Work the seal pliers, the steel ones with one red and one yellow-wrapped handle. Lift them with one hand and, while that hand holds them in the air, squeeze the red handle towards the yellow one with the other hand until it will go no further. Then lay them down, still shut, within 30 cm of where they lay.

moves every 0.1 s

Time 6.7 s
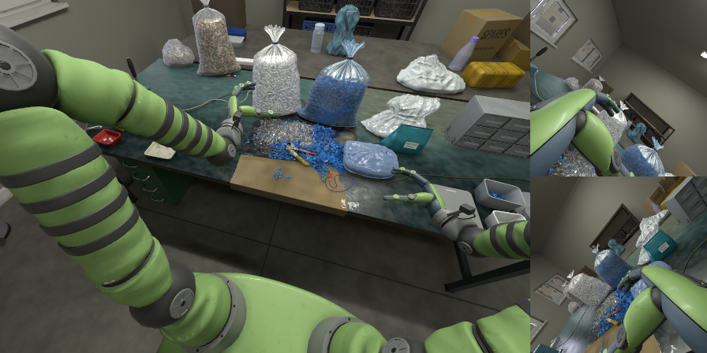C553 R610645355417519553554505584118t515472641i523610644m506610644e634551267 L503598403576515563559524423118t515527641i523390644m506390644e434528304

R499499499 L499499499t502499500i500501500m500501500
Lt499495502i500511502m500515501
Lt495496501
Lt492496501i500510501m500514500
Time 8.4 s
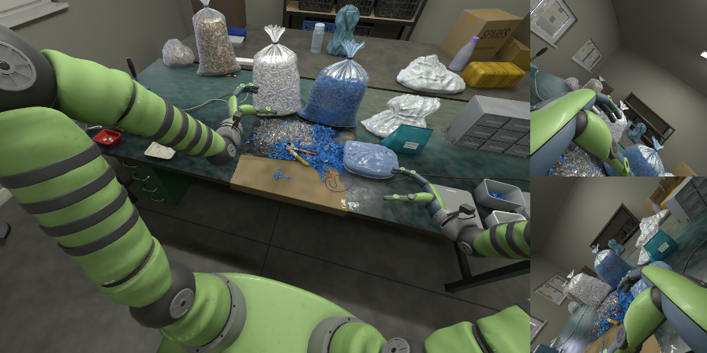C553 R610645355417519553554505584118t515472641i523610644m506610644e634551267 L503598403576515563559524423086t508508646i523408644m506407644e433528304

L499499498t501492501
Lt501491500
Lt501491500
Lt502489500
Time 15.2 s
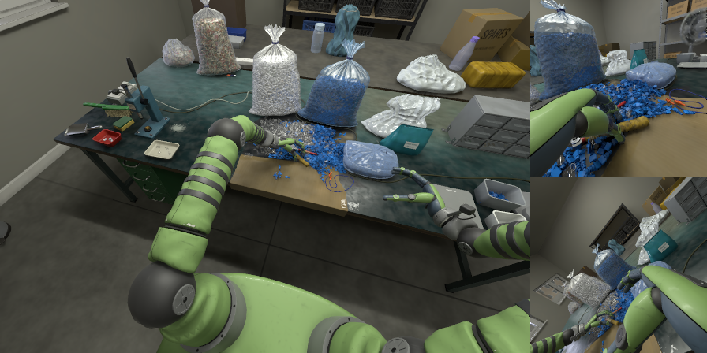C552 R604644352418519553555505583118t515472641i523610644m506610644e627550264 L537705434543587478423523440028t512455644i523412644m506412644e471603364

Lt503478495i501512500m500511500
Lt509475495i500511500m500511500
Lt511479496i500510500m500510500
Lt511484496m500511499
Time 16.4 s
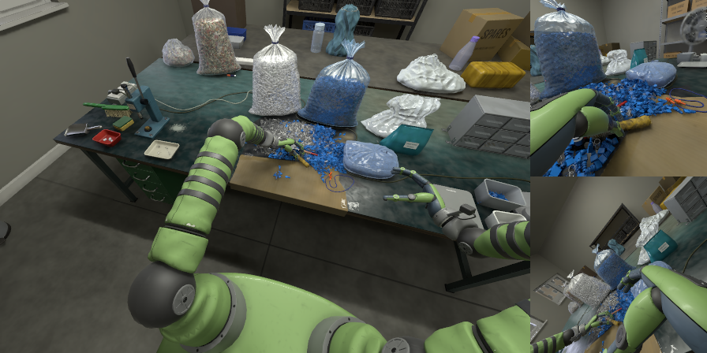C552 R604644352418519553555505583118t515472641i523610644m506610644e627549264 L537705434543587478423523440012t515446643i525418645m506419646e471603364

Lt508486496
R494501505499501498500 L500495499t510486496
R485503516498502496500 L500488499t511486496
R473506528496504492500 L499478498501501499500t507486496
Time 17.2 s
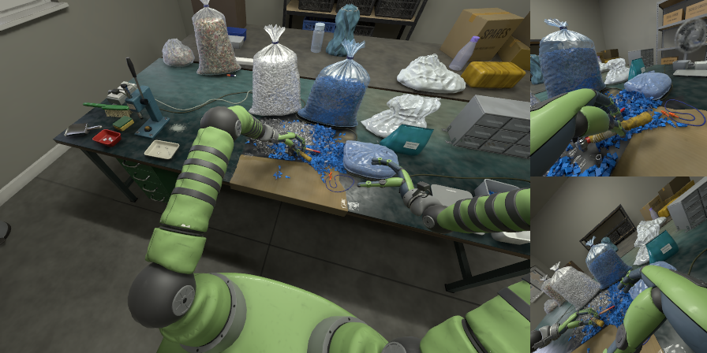C552 R589650370428539557563502578118t515472641i523610644m506610644e619547273 L537691431546587480423527442013t518446643i525419645m506418646e469592362

R457514544490510481500 L499462471505506492500
R463513538491509484500 L499471470505505492500t504487497
R473510527494506488500 L500481476
R483507517496504492500e470498523 L500490483502502496500t505487497
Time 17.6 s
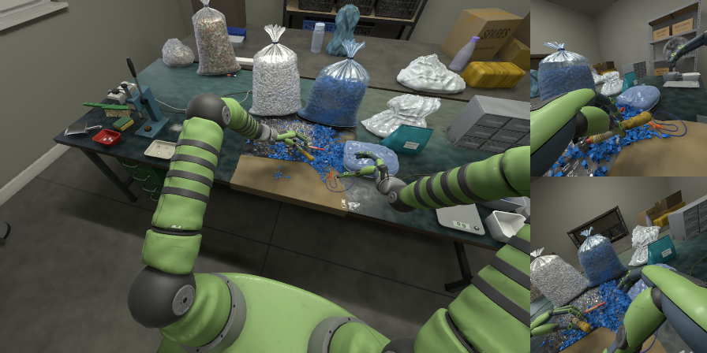C552 R579655382441556559569497572118t515472641i523610644m506610644e607545285 L538683422551584482423536448013t520446644i525419645m506419646e463581359

R489506511497503495500e461495523 L500495488501502498500t502486496
R490505510497503496500e445492526 L500496489501502498500t499486496m500504499
R489505511498503496500e431493528 L499497490501502498500t496486495
R490503511498502495500e424495527 L499497489501501498500
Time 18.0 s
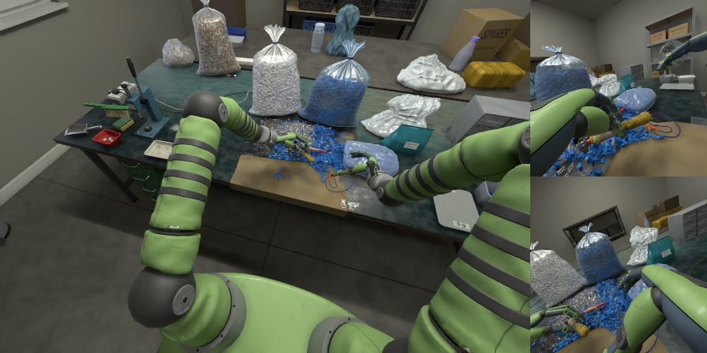C552 R575658386446560558571496570118t515472641i523610644m506610644e591543293 L538682419553583481422538450013t517447644i525420645m506418646e462579359

R490504510498502495500e421500525 L499497490501501498500
R490502511498502495500e418504523 L500496490502501498500
R487505514498503494500e404514524 L500497488
R484508519497504493500e391526523 L500498486502501498500
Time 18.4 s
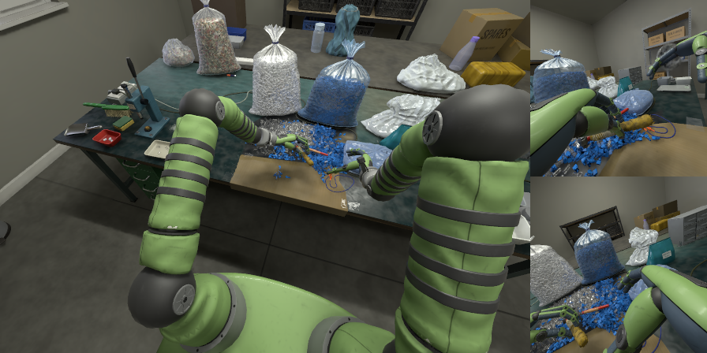C552 R572660390450565558572494569118t515472641i523610644m506610644e564543300 L538681416554582482423541451013t516447643i525420645m506417646e460578358

R480510522497504492500e386538520 L500499484501501498500
R479512524497504492500e393547515 L500499486501501498500
R478515525498503493500e405554511 L500498490
R479519525498503495500e424556510
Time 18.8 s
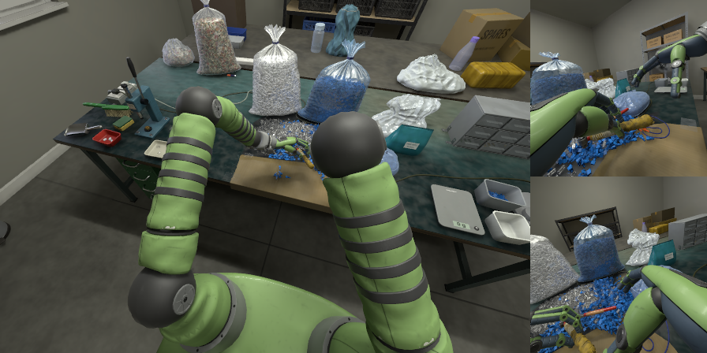C552 R566665398458571557574491566118t515472641i523610644m506610644e529557306 L538681412556581482423542452013t516447643i525420645m506417646e459576358

R481520523499502497500e444552509
R487517517e465539507
R493511509e482524505
hold
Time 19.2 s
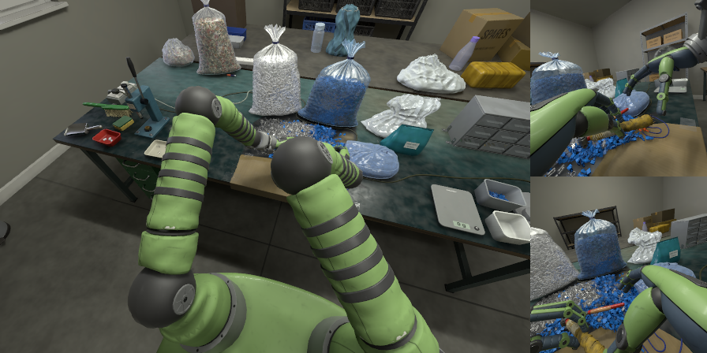C552 R562670404460572557575490565118t515472641i523610644m506610644e514570308 L538681411556581482423542452013t516447643i525420645m506417646e459576357

hold
hold
hold
hold
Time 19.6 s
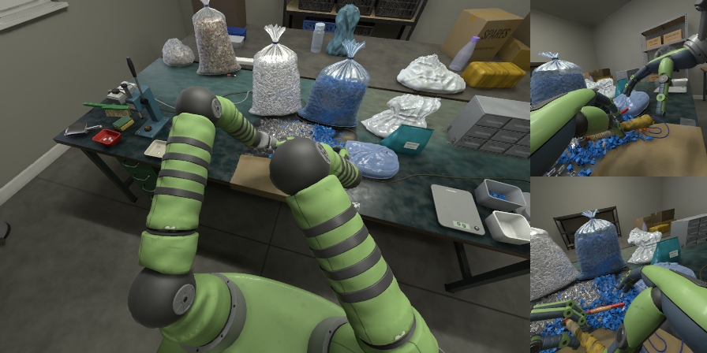C552 R562671404460572557575490565118t515472641i523610644m506610644e514571308 L538681411556581482423542452013t516447643i525420645m506417646e459576357

R501499498 L501499499
R501498497 L502499499
hold
R501498498
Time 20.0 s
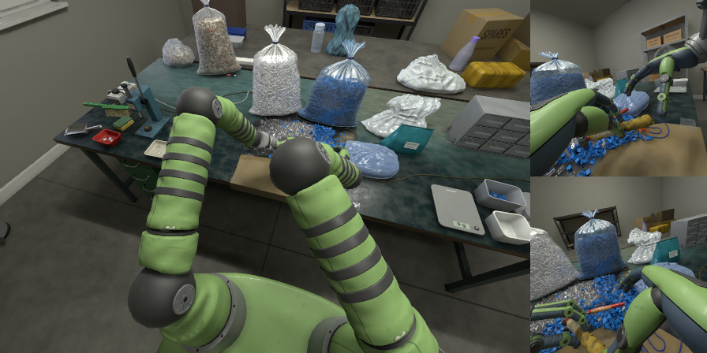C552 R562670404460572557575490565118t515472641i523610644m506610644e514571308 L538681411556581482423542452013t516447643i525420645m506417646e459576357

hold
hold
hold
hold
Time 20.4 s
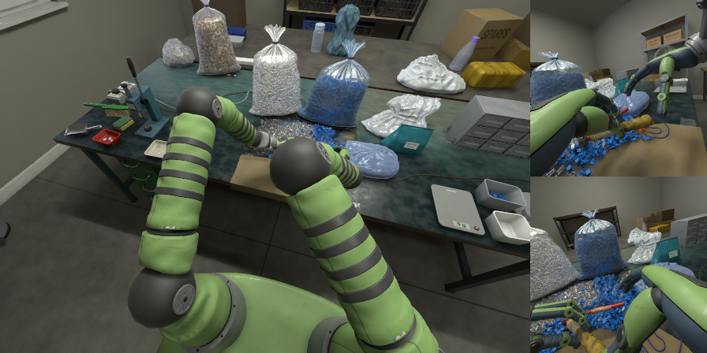C552 R562670404460572557575490565118t515472641i523610644m506610644e514571308 L538681411556581482423542452013t516447643i525420645m506417646e459576357

hold
hold
hold
hold
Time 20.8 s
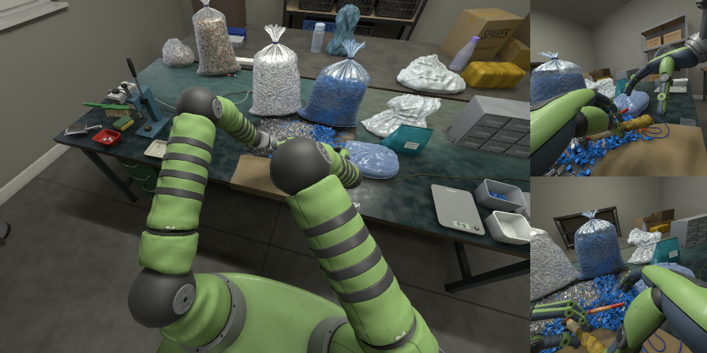C552 R562670404460572557575490565118t515472641i523610644m506610644e514571308 L538681411556581482423542452013t516447643i525420645m506417646e459576357

hold
hold
hold
hold
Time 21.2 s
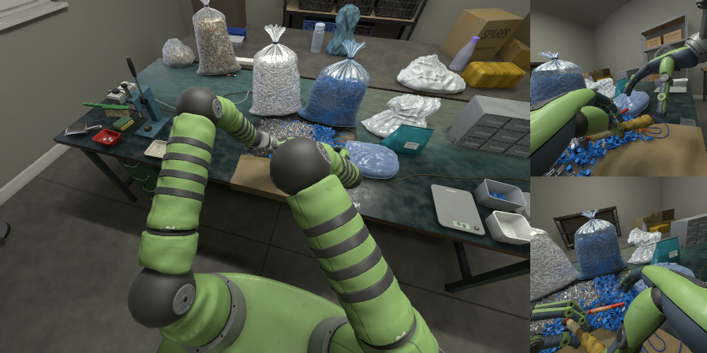C552 R562670404460572557575490565118t515472641i523610644m506610644e514571308 L538681411556581482423542452013t516447643i525420645m506417646e459576357

hold
hold
hold
hold
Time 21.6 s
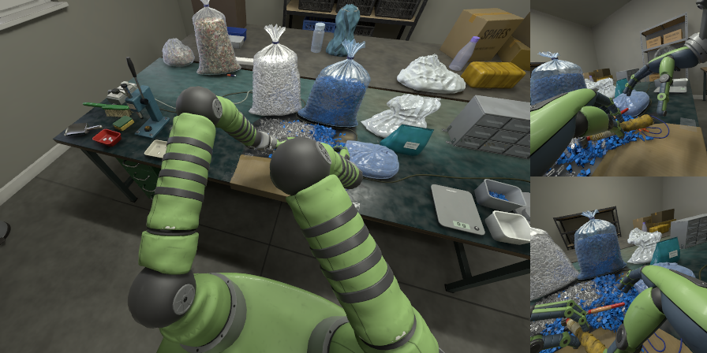C552 R562670404460572557575490565118t515472641i523610644m506610644e514571308 L538681411556581482423542452013t516447643i525420645m506417646e459576357

hold
hold
hold
hold
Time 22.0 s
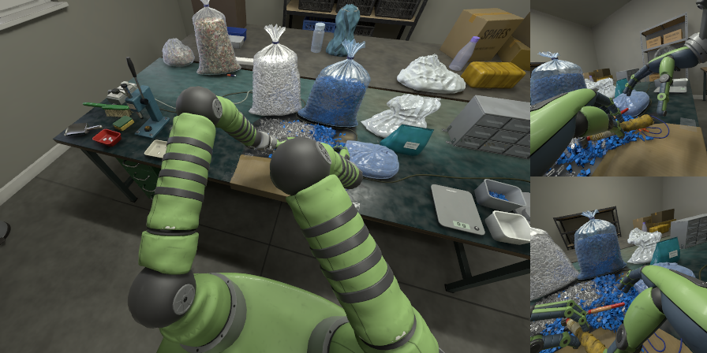C552 R562670404460572557575490565118t515472641i523610644m506610644e514571308 L538681411556581482423542452013t516447643i525420645m506417646e459576357

hold
hold
hold
hold
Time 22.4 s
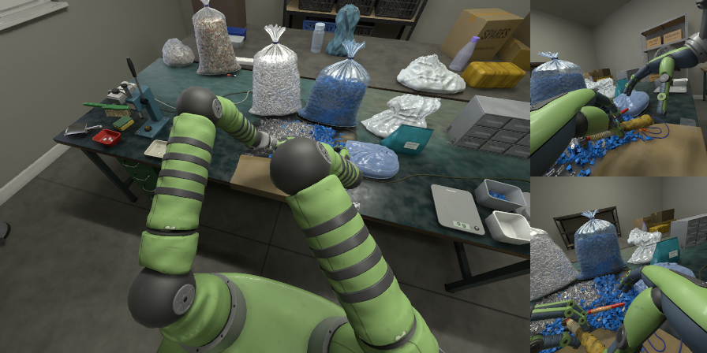C552 R562670404460572557575490565118t515472641i523610644m506610644e514571308 L538681411556581482423542452013t516447643i525420645m506417646e459576357

hold
hold
hold
hold
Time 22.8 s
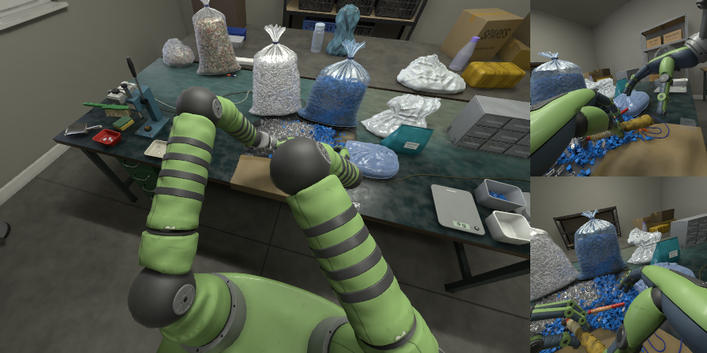C552 R562670404460572557575490565118t515472641i523610644m506610644e514571308 L538681411556581482423542452013t516447643i525420645m506417646e459576357

hold
hold
hold
hold
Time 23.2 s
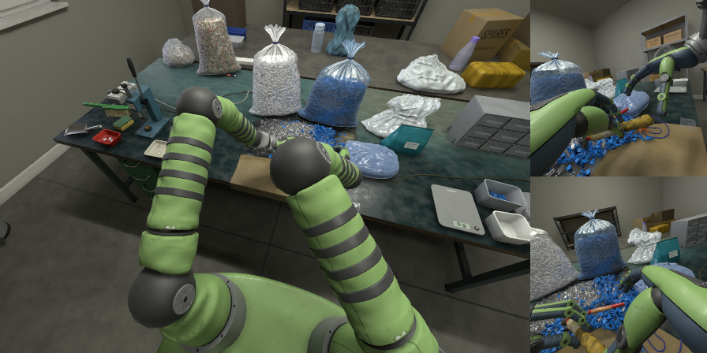C552 R562670404460572557575490565118t515472641i523610644m506610644e514571308 L538681411556581482423542452013t516447643i525420645m506417646e459576357

hold
hold
hold
hold
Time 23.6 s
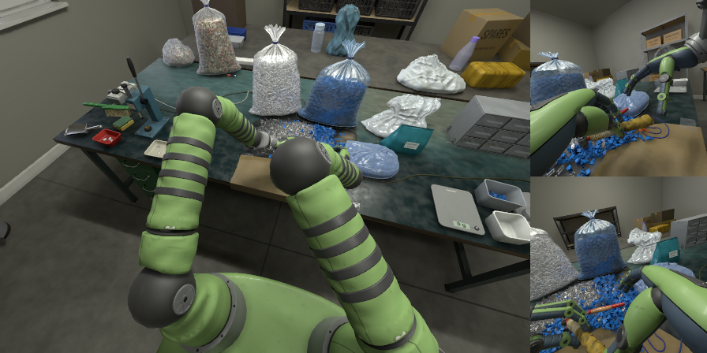C552 R562670404460572557575490565118t515472641i523610644m506610644e514571308 L538681411556581482423542452013t516447643i525420645m506417646e459576357

hold
hold
hold
hold
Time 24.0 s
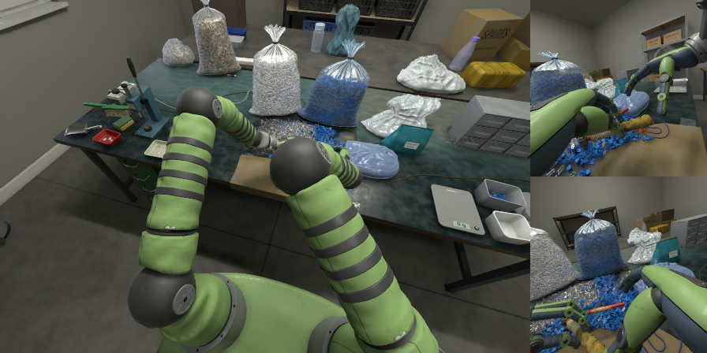C552 R562670404460572557575490565118t515472641i523610644m506610644e514571308 L538681411556581482423542452013t516447643i525420645m506417646e459576357

hold
hold
hold
hold
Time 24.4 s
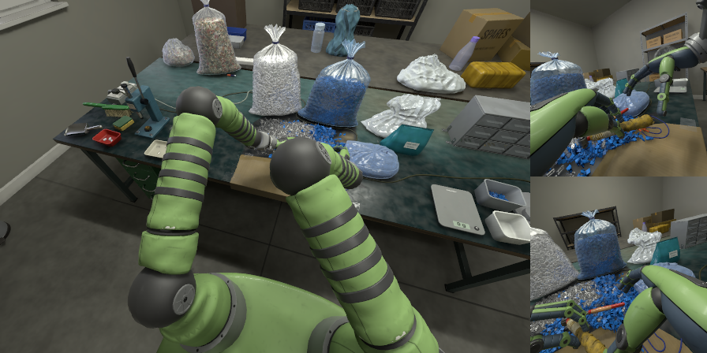C552 R562670404460572557575490565118t515472641i523610644m506610644e514571308 L538681411556581482423542452013t516447643i525420645m506417646e459576357

hold
hold
hold
hold
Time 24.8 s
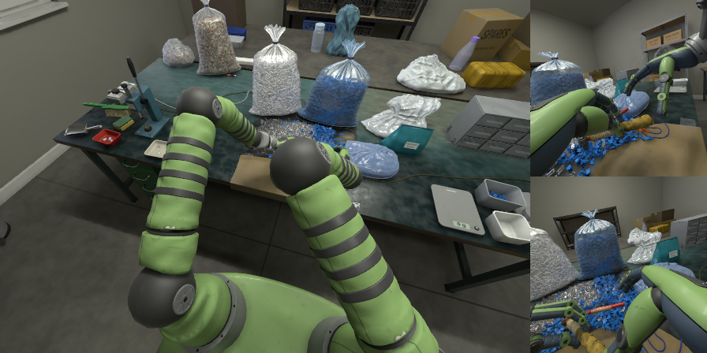C552 R562670404460572557575490565118t515472641i523610644m506610644e514571308 L538681411556581482423542452013t516447643i525420645m506417646e459576357

hold
hold
hold
hold
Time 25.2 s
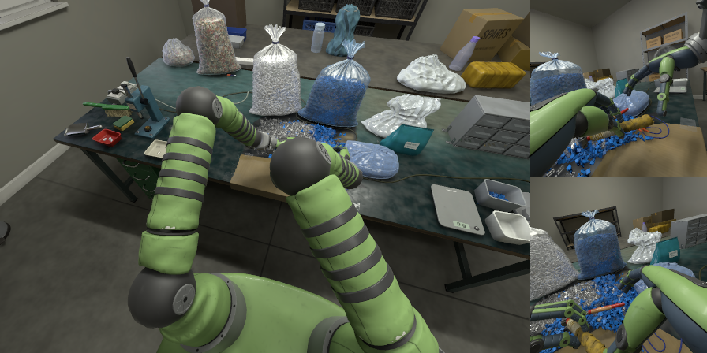C552 R562670404460572557575490565118t515472641i523610644m506610644e514571308 L538681411556581482423542452013t516447643i525420645m506417646e459576357

hold
hold
hold
hold
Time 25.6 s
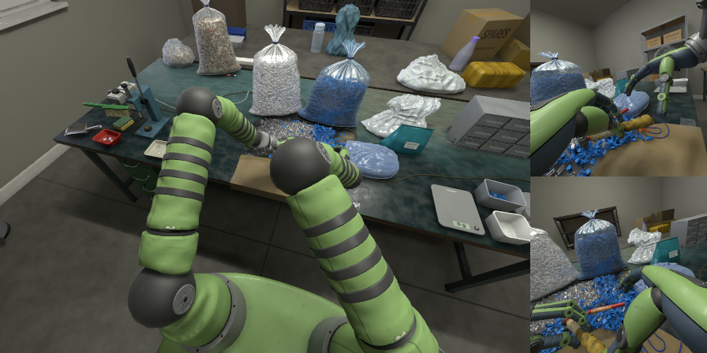C552 R562670404460572557575490565118t515472641i523610644m506610644e514571308 L538681411556581482423542452013t516447643i525420645m506417646e459576357

hold
hold
hold
hold
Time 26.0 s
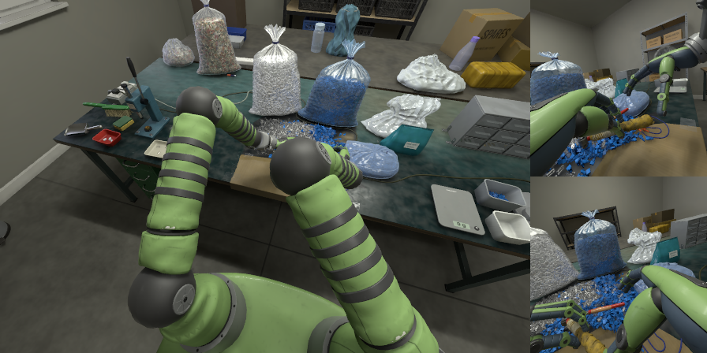C552 R562670404460572557575490565118t515472641i523610644m506610644e514571308 L538681411556581482423542452013t516447643i525420645m506417646e459576357

hold
hold
hold
hold
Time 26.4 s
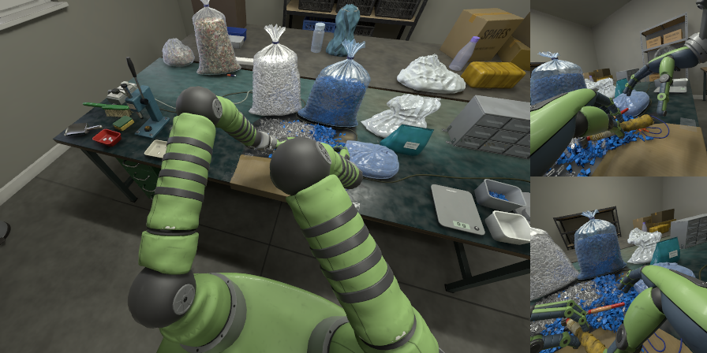C552 R562670404460572557575490565118t515472641i523610644m506610644e514571308 L538681411556581482423542452013t516447643i525420645m506417646e459576357

hold
hold
hold
hold
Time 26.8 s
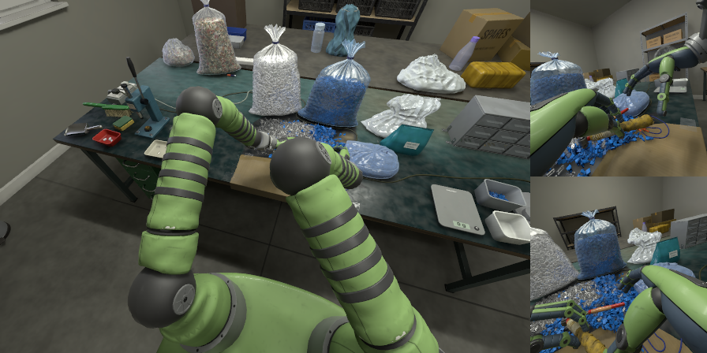C552 R562670404460572557575490565118t515472641i523610644m506610644e514571308 L538681411556581482423542452013t516447643i525420645m506417646e459576357

hold
hold
hold
hold
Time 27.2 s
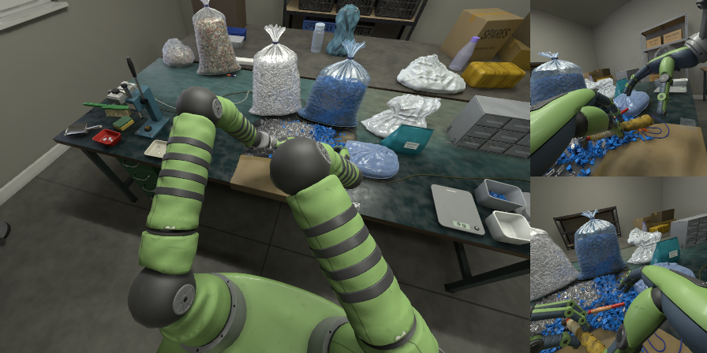C552 R562670404460572557575490565118t515472641i523610644m506610644e514571308 L538681411556581482423542452013t516447643i525420645m506417646e459576357

hold
hold
hold
hold
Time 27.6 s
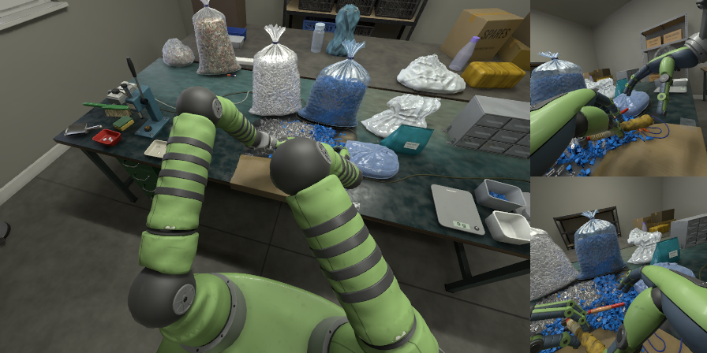C552 R562670404460572557575490565118t515472641i523610644m506610644e514571308 L538681411556581482423542452013t516447643i525420645m506417646e459576357

hold
Ri500501500
Rt500495498i500506497m500503499
Rt500487493i500515491m500511494
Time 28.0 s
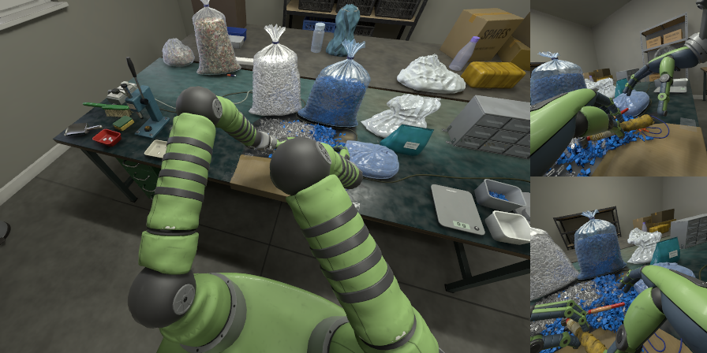C552 R562670404460572557575490565118t515470640i523614642m506612643e514571308 L538681411556581482423542452013t516447643i525420645m506417646e459576357

Rt500481487i500518487m500517489
Rt500482486i500512489m500518486
Ri500511491m500510491
Rt500496495m500508493
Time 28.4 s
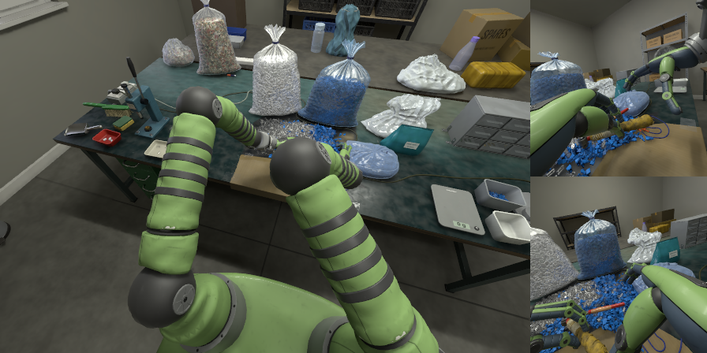C552 R562670404460572557575490565118t515451626i523632628m506631629e514571308 L538681411556581482423542452013t516447643i525420645m506417646e459576357

Rm500504497
hold
hold
hold
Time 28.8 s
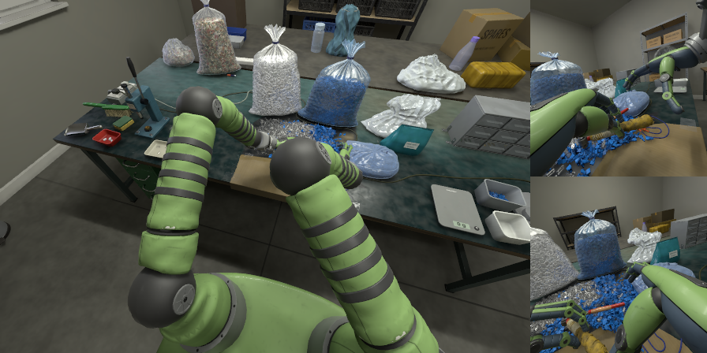C552 R562670404460572557575490565118t515450624i523634627m506634627e514571308 L538681411556581482423542452013t516447643i525420645m506417646e459576357

hold
hold
hold
hold
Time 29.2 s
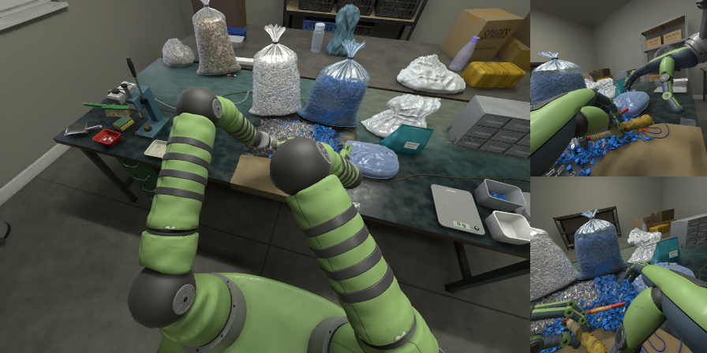C552 R562670404460572557575490565118t515450624i523634627m506634627e514571308 L538681411556581482423542452013t516447643i525420645m506417646e459576357

hold
hold
hold
hold
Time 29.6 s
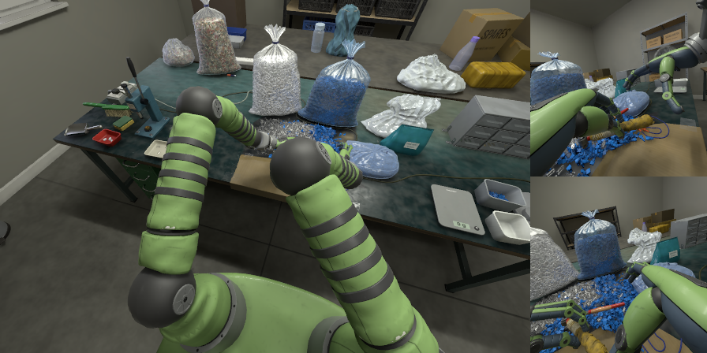C552 R562670404460572557575490565118t515450624i523634627m506634627e514571308 L538681411556581482423542452013t516447643i525420645m506417646e459576357

hold
hold
hold
hold
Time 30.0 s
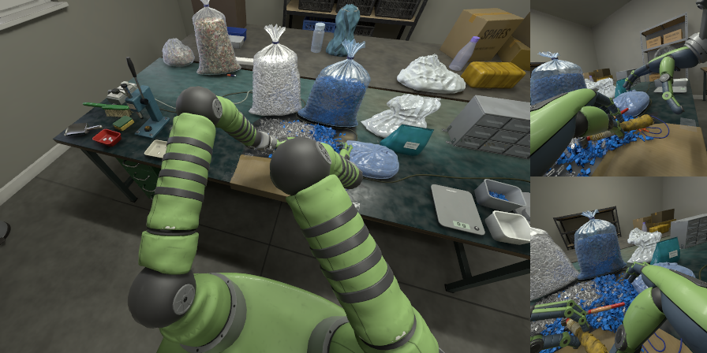C552 R562670404460572557575490565118t515450624i523634627m506634627e514571308 L538681411556581482423542452013t516447643i525420645m506417646e459576357

hold
hold
hold
hold
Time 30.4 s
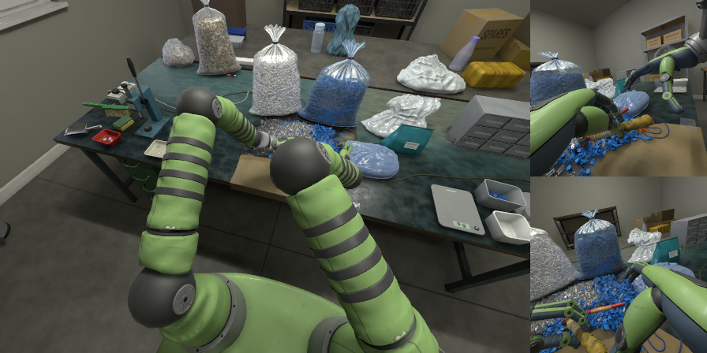C552 R562670404460572557575490565118t515450624i523634627m506634627e514571308 L538681411556581482423542452013t516447643i525420645m506417646e459576357

hold
hold
hold
hold
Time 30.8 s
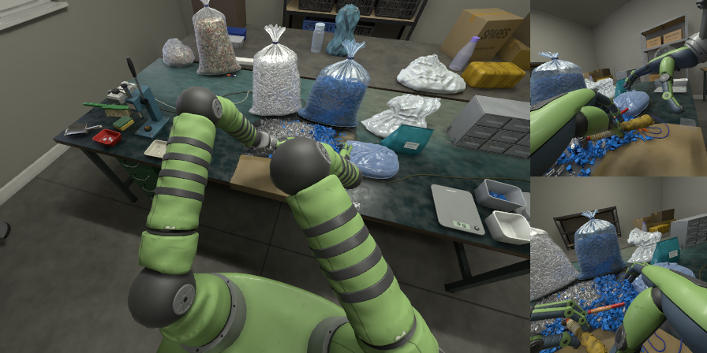C552 R562670404460572557575490565118t515450624i523634627m506634627e514571308 L538681411556581482423542452013t516447643i525420645m506417646e459576357

hold
hold
hold
hold
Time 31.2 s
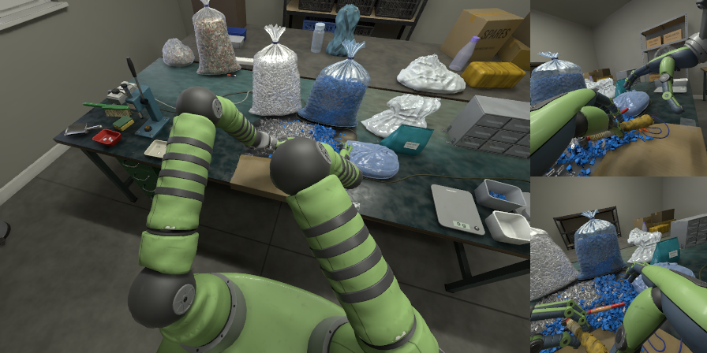C552 R562670404460572557575490565118t515450624i523634627m506634627e514571308 L538681411556581482423542452013t516447643i525420645m506417646e459576357

hold
R497505504500500499500t500503504i500495504m500496504e493512503 L500499499504500497500
R494511509t500508509i500490509m500490509e486524505 L500500499507500495500
R490517514500499498500t500511510i500488510m500488510e478536506 L499501498510500493500
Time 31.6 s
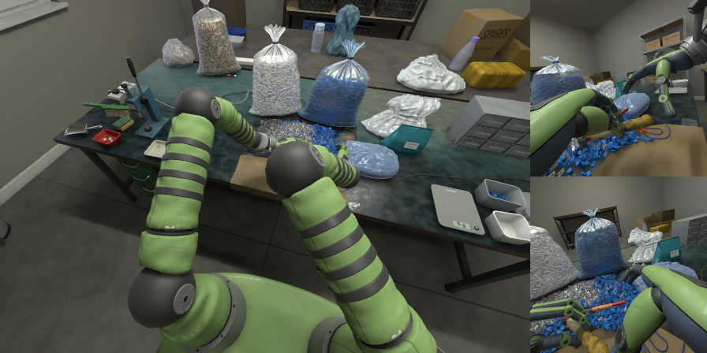C552 R561672405461572557575489565118t515453629i523630631m506630631e512574309 L538681412557580485424545454013t516447643i525420645m506417646e458577358

R489519515t500504503i500496502m500497501e478541506 L499501498510500493500
R490518514t500502501i500497501m500498501e479539504 L499501498510500492500
R491516512500500499500t500503502i500496502m500498501e482534502 L500501498510500492500
R495509507t500511507i499489505m500493503e490522502 L500501498510500492500
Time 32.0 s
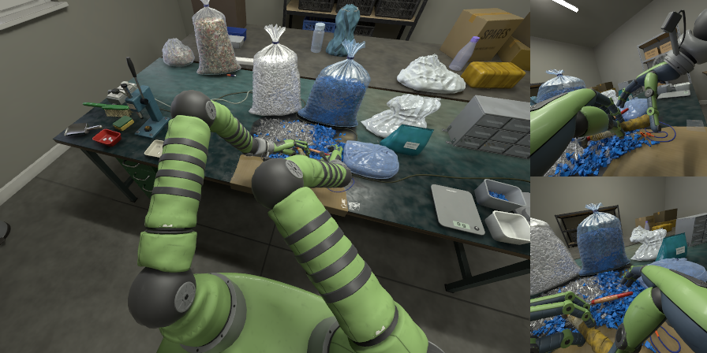C552 R557679411462573556574488566118t515461635i523621637m506623636e505586310 L539682412565576495429558460013t516447643i525420645m506417646e455579359

R497504503t500519509i499484504m500491502e495512501 L500501498509500493500
Rt500498499i500501500m500500501 L500501498507500495500
Rt500495497i501505500m500500502
Rt500489494i501510498m500504500
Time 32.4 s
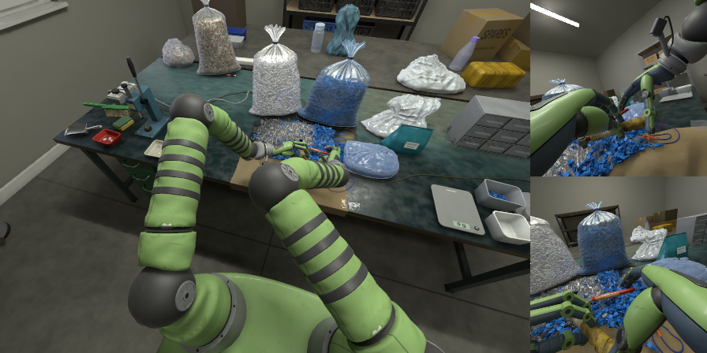C552 R557679411462573556574488566118t515464637i523618639m506620638e503589310 L539683412569572500432564465013t516447643i525421645m506417646e453582361

hold
hold
hold
hold
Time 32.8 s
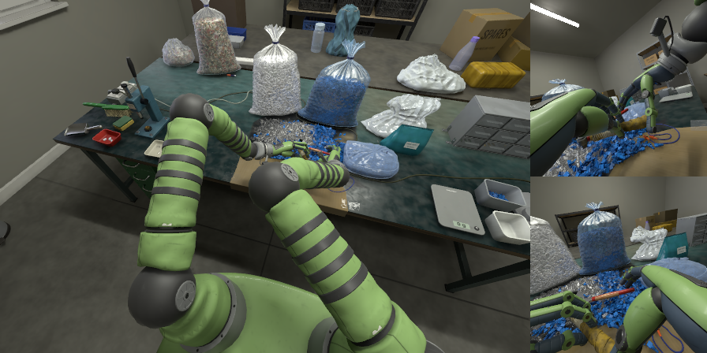C552 R557679411462573556574488566118t515463636i523621637m506621637e503589310 L539683412569573500432564465013t516447643i525421645m506417646e453582361

Rt500498499
hold
hold
hold
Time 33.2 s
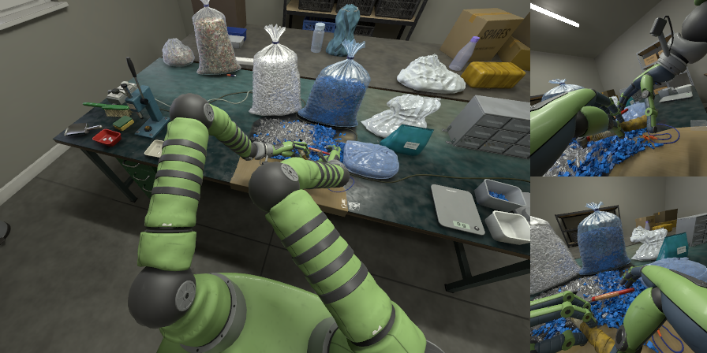C552 R557679411462573556574488566118t515462635i523621637m506621637e503589310 L539683412569573500432564465013t516447643i525421645m506417646e453582361

hold
hold
hold
hold
